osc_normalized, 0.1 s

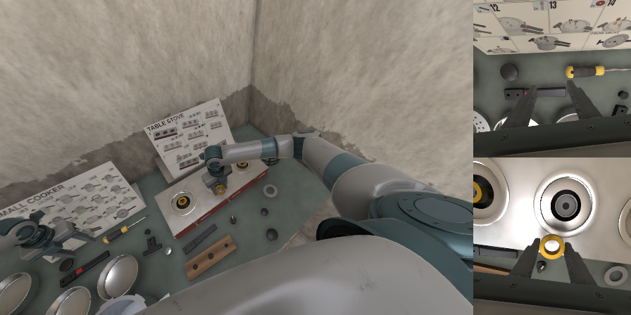R 495 -77 135, -1 0 -100, 30 -95 0, 49. L 462 539 99, 0 -1 -100, 40 -92 1, 63. Base. Camera 126 -24 852, 58 -22 -78, -35 -94 0

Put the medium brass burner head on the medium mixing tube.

[0.102, 0.011, -0.016, 0.000, 0.000, 0.000, 0.38, -0.019, 0.139, -0.035, 0.003, -0.002, -0.026, 0.02, 0.000, 0.000, 0.000]
